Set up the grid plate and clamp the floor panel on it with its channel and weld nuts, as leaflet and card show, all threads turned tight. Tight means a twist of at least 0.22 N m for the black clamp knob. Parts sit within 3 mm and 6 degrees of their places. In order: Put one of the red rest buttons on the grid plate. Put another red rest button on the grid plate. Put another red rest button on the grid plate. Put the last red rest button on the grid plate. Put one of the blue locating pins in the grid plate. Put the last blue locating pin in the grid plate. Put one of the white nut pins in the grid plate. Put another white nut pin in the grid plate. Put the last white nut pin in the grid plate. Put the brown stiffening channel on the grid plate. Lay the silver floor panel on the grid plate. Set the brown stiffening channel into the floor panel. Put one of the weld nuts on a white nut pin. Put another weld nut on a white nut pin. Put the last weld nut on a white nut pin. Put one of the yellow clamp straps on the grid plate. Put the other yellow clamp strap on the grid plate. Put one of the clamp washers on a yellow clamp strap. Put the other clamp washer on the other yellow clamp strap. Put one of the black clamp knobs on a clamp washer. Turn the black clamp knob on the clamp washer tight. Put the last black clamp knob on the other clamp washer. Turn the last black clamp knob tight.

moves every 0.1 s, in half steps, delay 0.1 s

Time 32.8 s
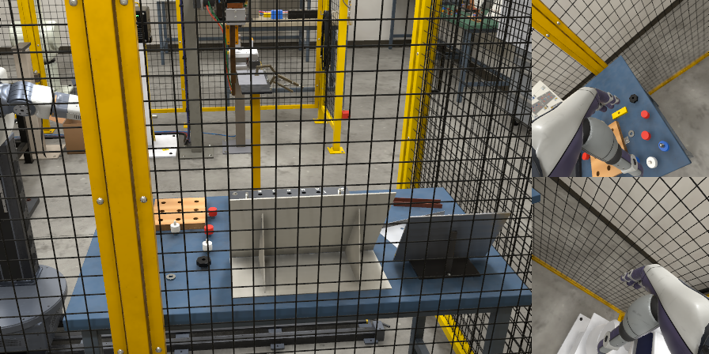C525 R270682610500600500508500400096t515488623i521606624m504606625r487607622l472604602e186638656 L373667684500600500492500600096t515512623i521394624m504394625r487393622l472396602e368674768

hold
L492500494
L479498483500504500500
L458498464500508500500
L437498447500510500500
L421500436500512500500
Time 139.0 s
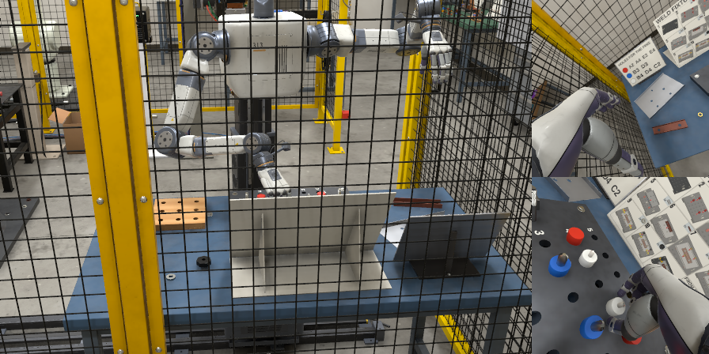C525 R511716657500600500557500418022t515521624i515572625m507543570r490541561l478540555e422680711 L632622711500600500485500599096t515512623i521394624m504394625r487393622l472396602e635615807

R496468498r500500502l500500502
R482458495500502500500r500500502
R466458494500504500500m500500501
R449470491500506500500r500500502l501500501
R437486489500508500500
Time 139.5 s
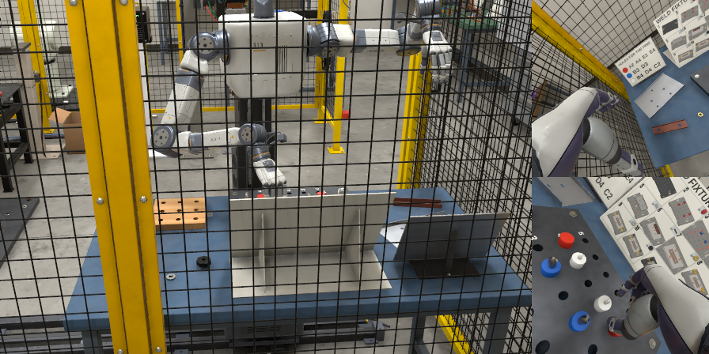C525 R506708656500600499555500417021t515522624i515572625m506544574r490541565l478540558e419678710 L632622711500600500485500599096t515512623i521394624m504394625r487393622l472396602e635615807

R421498486500510502500r500499501e436476511
R407502483500512502500l500499501
R399502479500512500500
R393504481502512500500
R389504482500514500500
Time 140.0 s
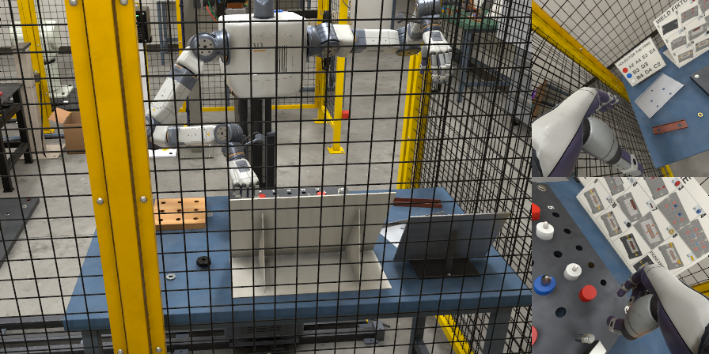C525 R484707652499600499547500412021t515522624i515572625m506543574r490540566l479539560e402672713 L632622711500600500485500599096t515512623i521394624m504394625r487393622l472396602e635615807

R391504485500514500500
R389504492500514500500
R390504498500514500500
R390506508500514500500
R391506516500516500500
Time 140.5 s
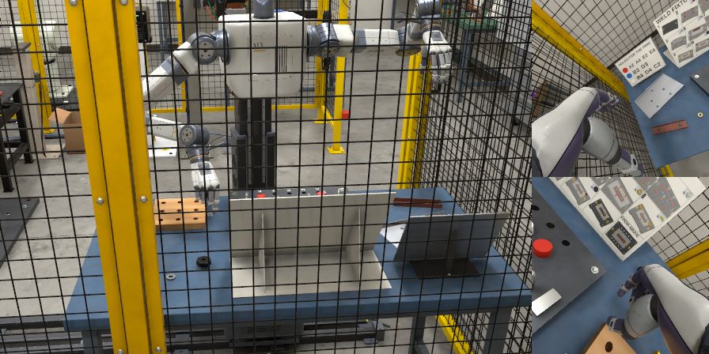C525 R452708650500600500534500406021t515522624i515572625m506543574r490540566l479539560e379654725 L632622711500600500485500599096t515512623i521394624m504394625r487393622l472396602e635615807

R391504526500516500500e434400539
R395504531500516500500e441386529
R417504530500512502500e457392512
R441504529502508502500
R453502526502506500500e483440513
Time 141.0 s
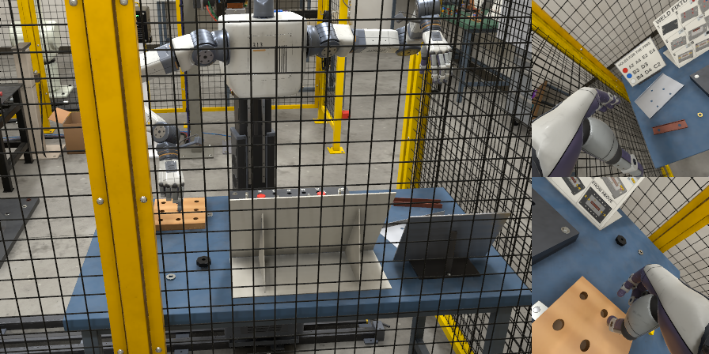C525 R430709657499600500524500403021t515522624i515572625m506543574r490540566l479539560e367632731 L632622711500600499485500599096t515512623i521394624m504394625r487393622l472396602e635615807

R453502528500508500500e486480547
R436504545500510500500e491522605
R419504562500512500500e503546644
R410504573500514502500e516548663
R412504575500514502500e532542657
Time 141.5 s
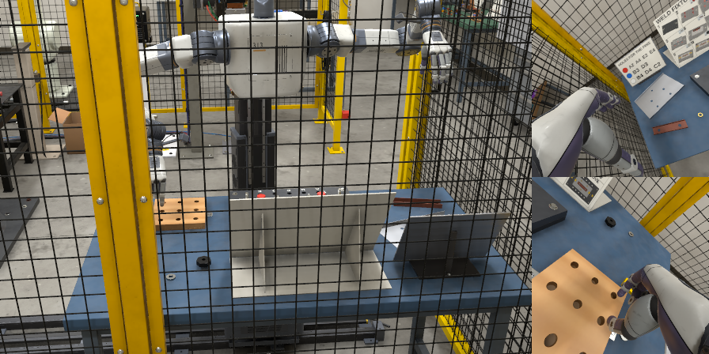C525 R414710668500600500516500401021t515522624i515572625m506543574r490540566l479539560e364629750 L632622711500600500485500599096t515512623i521394624m504394625r487393622l472396602e635615807

R416504574500514502500e541528644
R420504574500514500500e548518628
R422506574502514500500e554518615
R425506570502512500500e559522599
R441504553500510500500e552520571
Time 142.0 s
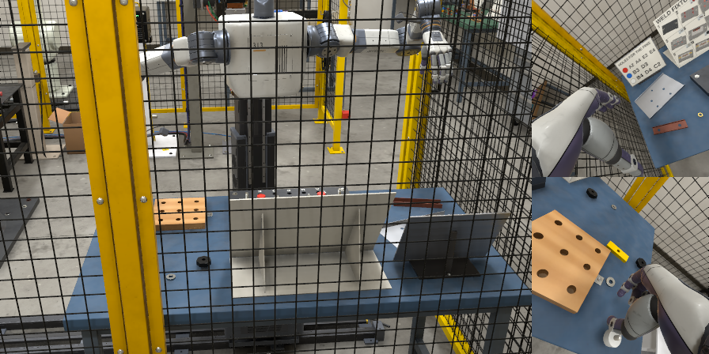C525 R393711687500600500503500400021t515522624i515572625m506543574r490540566l479539560e375636785 L632623711500600500485500599096t515512623i521394624m504394625r487393622l472396602e635615807

R462504536500506500500e536514544
R483504515
hold
R498500498500500502500
hold
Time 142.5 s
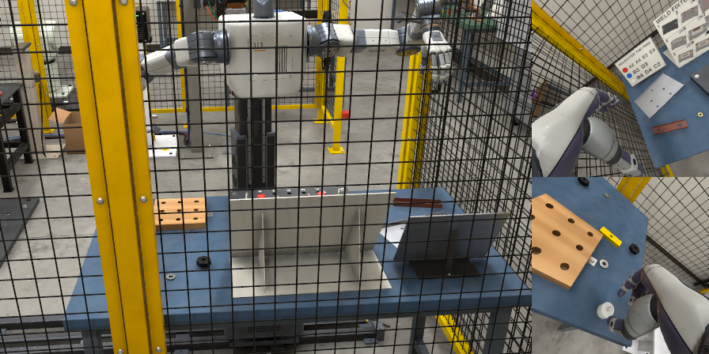C525 R386712693500600500500500400021t515522624i515572625m506543574r490540566l479539560e382639796 L632622711500600500485500599096t515512623i521394624m504394625r487393622l472396602e635615807

hold
R500510500e506512502
R500522500e514526501
R500536500e524542501
R502540500e530548500
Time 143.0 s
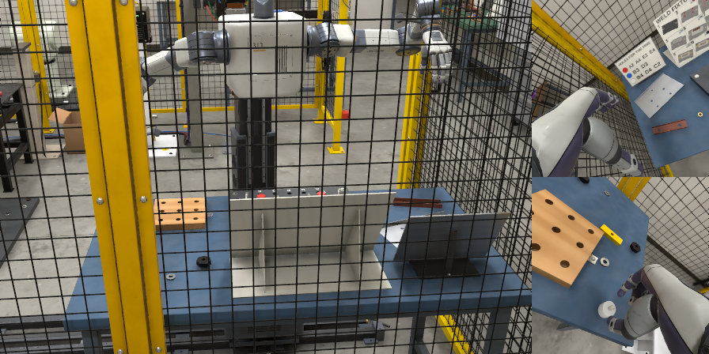C525 R386716693499600500500500400021t515522624i515572625m506543574r490540566l479539560e385644796 L632622711500600500485500599096t515512623i521394624m504394625r487393622l472396602e635615807

R500536500e528544501
R500524500e522530499
R500512500
hold
R500502500
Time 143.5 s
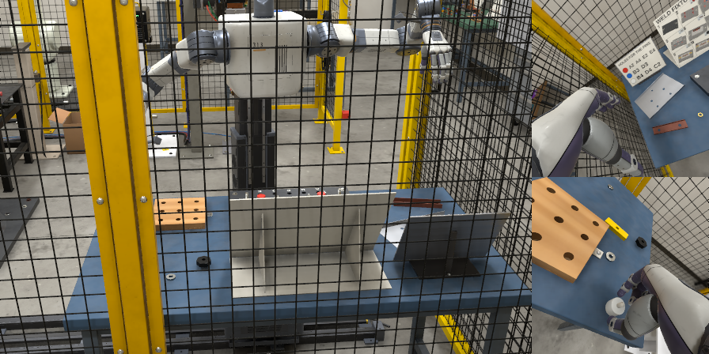C525 R386721693499600500500500400021t515522624i515572625m506543574r490540566l479539560e389651796 L632622711500600500485500599096t515512623i521394624m504394625r487393622l472396602e635614807

hold
Rt500505500i499495500
hold
Ri500495500
Rt500499500i500494500
Ri500494500
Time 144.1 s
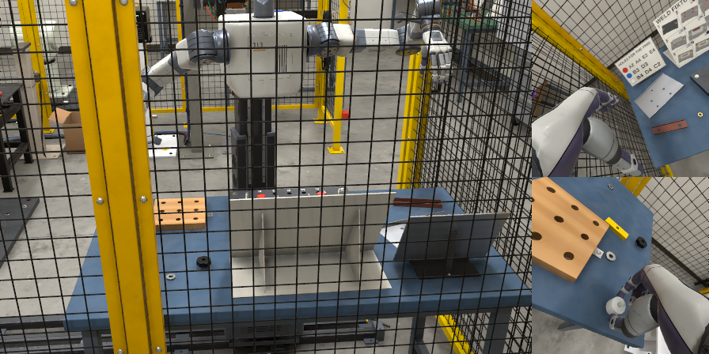C525 R386721693499600500500500400015t515526624i515568626m506543574r490540566l479539560e390651796 L632622711500600500485500599096t515512623i521394624m504394625r487393622l472396602e635614807

Ri500494500
Rt501504500i501496499
Rt501514497i502489496m500500498r500501498l500501498
Rt502522494i503481493m500500497r500500497l501500497
Rt502524493i503479492l501501497
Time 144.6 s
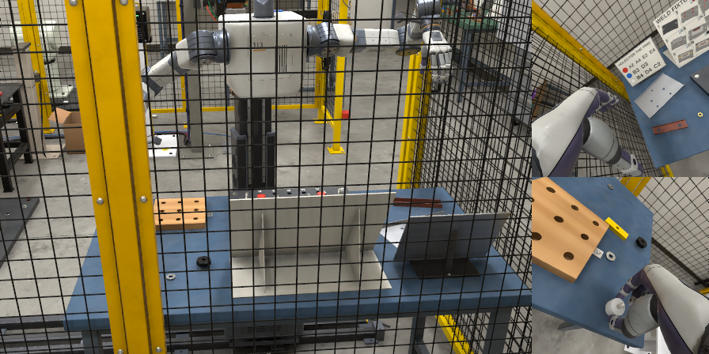C525 R386721693499600500500500400014t515525625i516563625m506544574r490540566l478539559e390651796 L632622711500600500485500599096t515512623i521394624m504394625r487393622l472396602e635614807

R500496500t502524493i504478492m500500497r500500497l501501497
R500480500m500500497r500500497e508506506
R504460498m500500497l500500498e518516509
R516442491m500500497r500500497l500500498e528530505
R531436482500496500500e534542494
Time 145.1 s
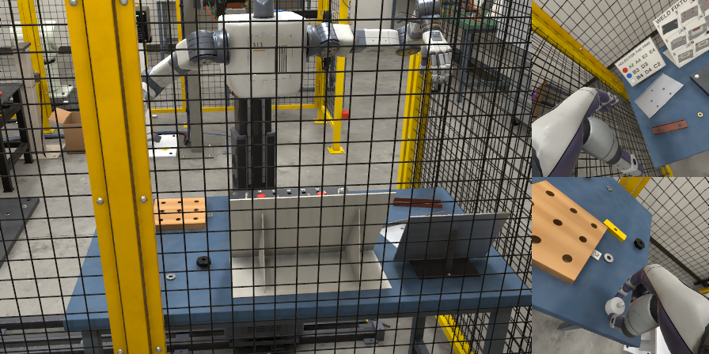C525 R386716693499600500499500400012t515527624i518563626m506544568r490540561l479540555e393654797 L632622711500600500485500599096t515512623i521394624m504394625r487393622l472396602e635615807

R549446472500494500500m500500497r500501497l500501498e529550479
R564460463500492500500e514544465
R576476454500492500500t503523493m500500497r500501498l500501498
R586482450502490500500
R593486445502488500500
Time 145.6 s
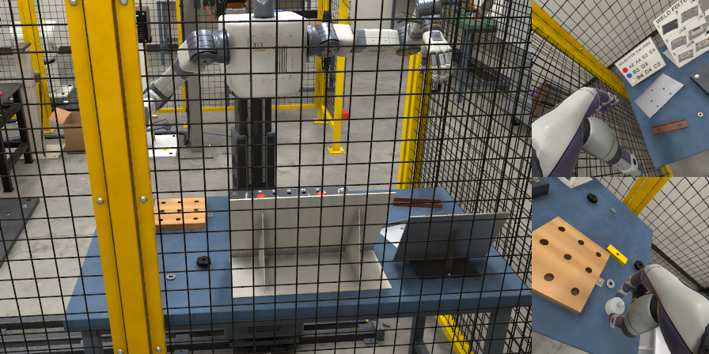C525 R401705684499600500505500400012t515527624i518563626m506544564r490541557l478541552e396665788 L632622711500600500485500599096t515512623i521394624m504394625r487393622l472396602e635614807

R599486443500488498500t504523492m500501499r499501499l500501499e486532423
R603486443500488498500e488532417
R605484447500488500500e497536410
R608484453500488500500
R610484458500488500500
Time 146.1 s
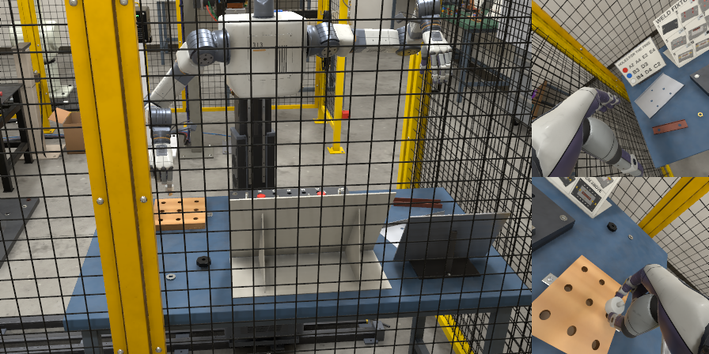C525 R425702671499600501515501401012t516527624i518563626m506545563r490542556l478542551e394672771 L632622711500600500485500599096t515512623i521394624m504394625r487393622l472396602e635614807

R611482468498486498500
R613482476498486498500
R616484488500488498500
R618484498500488500500t503522493r500501499
R617484508500486500500
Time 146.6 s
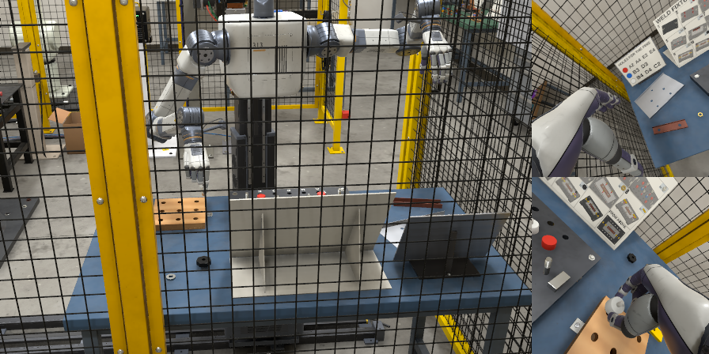C525 R457698664500600500527500404012t516527624i518563626m506545563r490542556l478542551e406683746 L632622711500600500485500599096t515512623i521394624m504394625r487393622l472396602e635614807

R615484516500486500500
R613484524500488498500
R612484532500488498500
R610486539500488498500
R608486541500488500500
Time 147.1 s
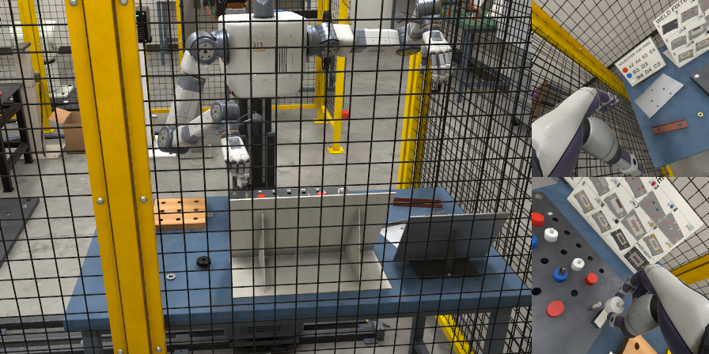C525 R486694670500600500537500407012t517527624i518563626m506545563r490543556l478542551e424689737 L632622711500600500485500599096t515512623i521394624m504394625r487393622l472396602e635614807

R606490543502488500500
R602498541502488500500e557504469
R598514539500488498500e532496458
R590532536500490498500e514492453
R567560527500492500500e503496482
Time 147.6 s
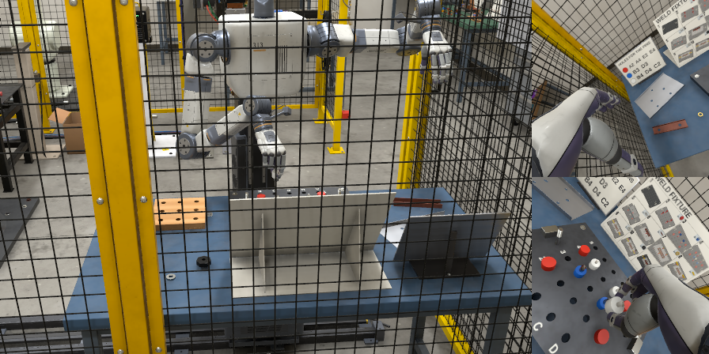C525 R513695680500600500547500412012t517527624i518563626m506545563r490543556l478542551e437690728 L632623711500600500485500599096t515512623i521394624m504394625r487393622l472396602e635615807

R547580518e495500510
R523576511502498498500
R506556506
R498530500
R498512498
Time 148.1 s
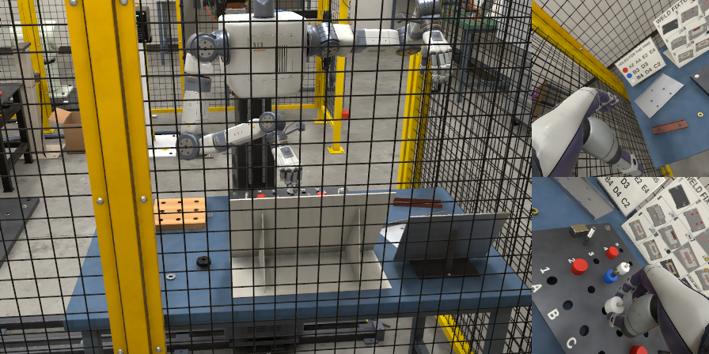C525 R521711684500600500549501413012t517527624i518563626m506545563r490543556l478542551e435691731 L632622711500600500485500599096t515512623i521394624m504394625r487393622l472396602e635614807

hold
hold
R498502500498500500500
R498504500496500502500
R498508500496500502500
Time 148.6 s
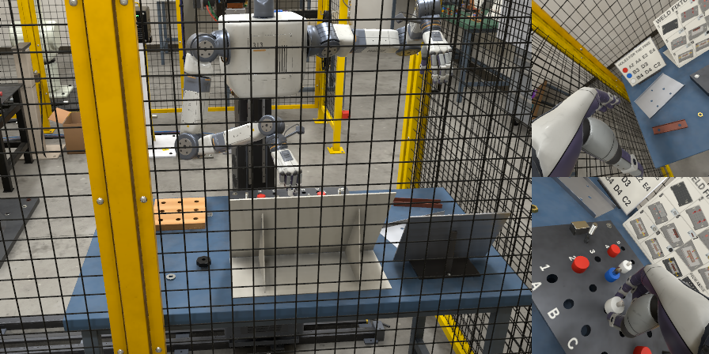C525 R521712683500600499549500413012t517527624i518563626m506545563r490543555l478542551e435691732 L632622711500600500485500599096t515512623i521394624m504394625r487393622l472396602e635614807

R498512500
R498520500498500500500
R500524500t503522493
R500518500
hold
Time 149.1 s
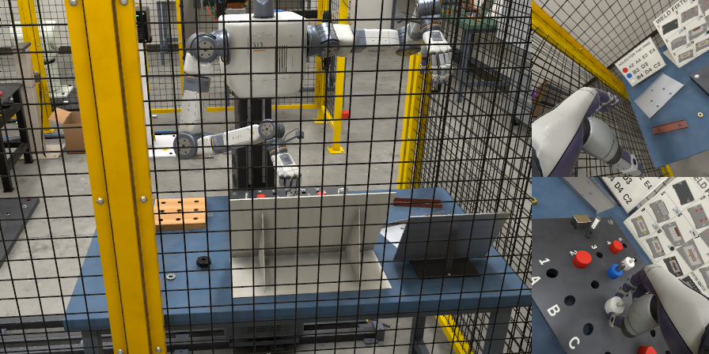C525 R520716683499600498549499413012t517527624i518563626m506545563r490543555l478542551e433691733 L632622711500600500485500599096t515512623i521394624m504394625r487393622l472396602e635614807

hold
Rt502517496i501483494
Rt501506499i500494498
Rt500499500i500501500
Rt500497500i501503500
